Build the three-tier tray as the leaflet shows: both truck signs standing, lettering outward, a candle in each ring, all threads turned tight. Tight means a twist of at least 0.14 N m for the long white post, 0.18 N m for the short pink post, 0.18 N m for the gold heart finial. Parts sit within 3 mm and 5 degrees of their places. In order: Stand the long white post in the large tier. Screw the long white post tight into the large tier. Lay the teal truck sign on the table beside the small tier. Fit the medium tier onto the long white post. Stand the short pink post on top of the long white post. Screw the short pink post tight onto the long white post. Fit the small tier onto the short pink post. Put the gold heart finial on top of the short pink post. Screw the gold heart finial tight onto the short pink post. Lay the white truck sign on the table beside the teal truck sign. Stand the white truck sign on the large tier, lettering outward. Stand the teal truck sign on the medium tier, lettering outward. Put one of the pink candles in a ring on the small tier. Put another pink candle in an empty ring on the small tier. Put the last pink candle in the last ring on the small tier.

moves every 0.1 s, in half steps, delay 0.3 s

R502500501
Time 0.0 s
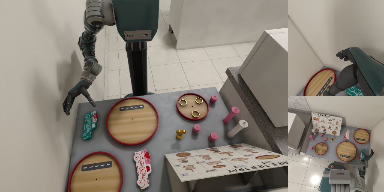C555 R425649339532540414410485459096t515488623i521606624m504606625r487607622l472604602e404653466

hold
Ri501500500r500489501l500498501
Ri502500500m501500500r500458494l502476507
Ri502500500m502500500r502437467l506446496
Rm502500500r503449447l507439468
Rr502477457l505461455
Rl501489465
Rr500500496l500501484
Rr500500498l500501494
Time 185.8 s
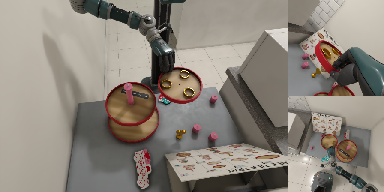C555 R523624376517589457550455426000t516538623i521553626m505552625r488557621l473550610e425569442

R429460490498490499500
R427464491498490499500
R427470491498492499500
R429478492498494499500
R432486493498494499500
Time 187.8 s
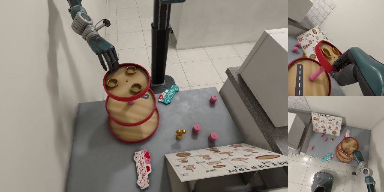C555 R466615370527587460562452438000t516538623i521553626m505552625r488557621l473550610e411570479

R505496504
R506494506
hold
hold
R503496503498500499500
hold
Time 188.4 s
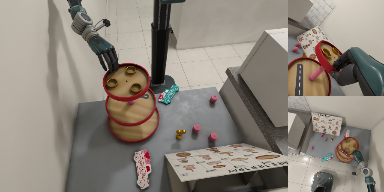C555 R467615370527587460562452438000t516538623i521553626m505552625r488557621l473550610e411570479

R501496503498498499500
R499500502500494500500
R498502499500492500500
R496502499498490499500
R494502498498488499500
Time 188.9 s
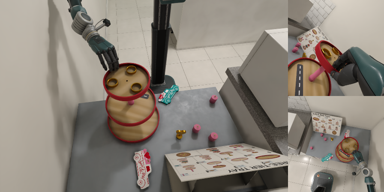C555 R466615370528587460563452439000t516538623i521553626m505552625r488557621l473550610e411570479

R494502498500488500500
R496502499500488500500
R496502499498488499500
R496502499499490497500
R498500499501492498500
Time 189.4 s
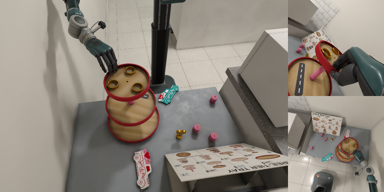C555 R465616369531587463569452445000t516538623i521553626m505552625r488557621l473550610e412568475

R499500502500494500500
R499498502
hold
hold
hold
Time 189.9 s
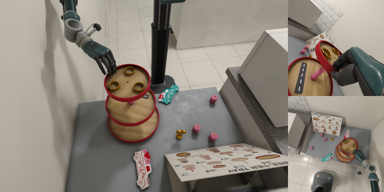C555 R464617368534587465573452451000t516538623i521553626m505552625r488557620l473550610e412567472

R503504503
R503510503
R503514503
R501514504
R501514504
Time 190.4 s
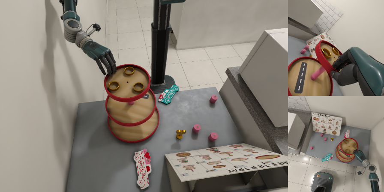C555 R464618368534587465572452451000t516538623i521553626m505552625r488557621l473550610e413567471

R501512503
hold
hold
R502496505
hold
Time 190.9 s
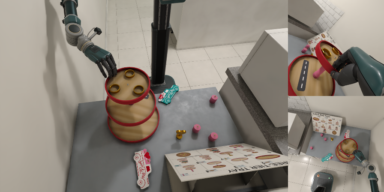C555 R464622368534587466573452451000t516538623i521553626m505552625r488557620l473550610e413567470

Rt500525489i498483492m499492495r501497499
R501498503t500509497i499494498m500497499r500499500
Rt500499500i499501500m501501500r500501500
Rm501502500r500501500l500502500
Rt500499500i499502500m500502500r500502500l500503500
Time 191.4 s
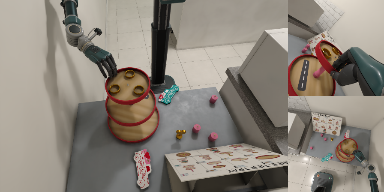C555 R464622368534587465572452451000t516537623i524553626m504552625r488557621l473550610e413567470

Rt500499500i500502500m500502500r500503500l500504500
Rt500495500i500507500m500507500r500506500l500507500
Rt500490500i500511499m500510500r500509500l500512500
R503498503t499492501i500508499m499508500r500506501l500509500
Rt499497501r500502501l501507500
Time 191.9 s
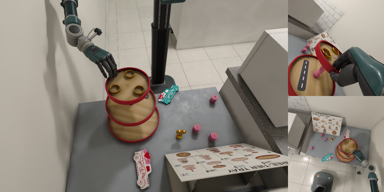C555 R463622368535587465572452451006t516535623i521557626m505556625r488560621l473554609e413567470

R501492504r500499500l500505500
R497470508
R494448513m500501500r500499500
R496458511
hold
